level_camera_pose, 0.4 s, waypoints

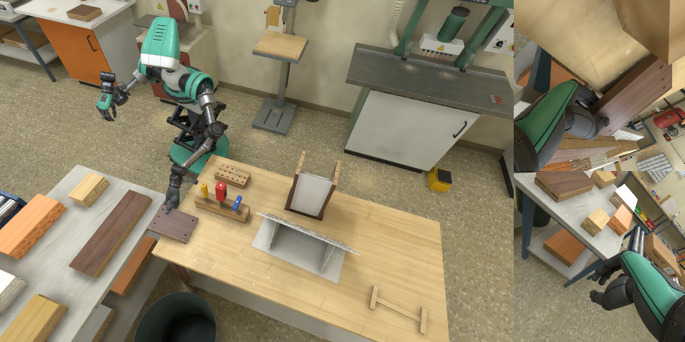R -798 1032 1147, -2 100 -3, -25 -3 -97, 16, tips 15 31 125, 24 62 126, 6 62 125, -10 40 66, -21 39 59. L -411 1177 613, -29 0 -96, 1 -100 0, 9, tips 18 -34 123, 21 -59 126, 5 -57 124, -12 -55 121, -27 -53 109. Base. Camera 1209, 2 80 60, 100 -3 0
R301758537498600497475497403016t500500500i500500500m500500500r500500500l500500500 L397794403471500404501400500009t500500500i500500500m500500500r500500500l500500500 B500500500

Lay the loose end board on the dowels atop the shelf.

Rt500499500 L397787404472499404515401497000t502453469i498531484m500512495r501506497l501500500
